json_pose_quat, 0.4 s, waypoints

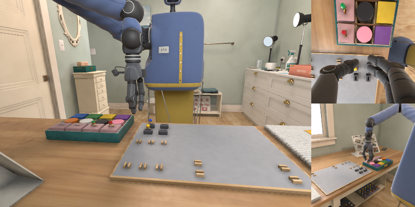R 605 -125 871, 1 0 -100, -100 0 -1, 21, tips 0 -23 176, 15 22 178, -15 21 178. Base. Camera 1246 64 1059, -95 -16 -26, -15 99 -2
{"arm": {"position": [0.605, -0.125, 0.871], "rotation": [0.001, -0.706, 0.708, -0.004], "gripper": 0.021, "thumb": [0.000, -0.023, 0.176], "index": [0.015, 0.022, 0.178], "middle": [-0.015, 0.021, 0.178]}, "base": [0.000, 0.000, 0.000]}

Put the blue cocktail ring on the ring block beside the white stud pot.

{"arm": {"position": [0.577, -0.065, 0.859], "rotation": [0.002, -0.715, 0.699, 0.002], "gripper": 0.022, "index": [0.015, 0.021, 0.178]}}
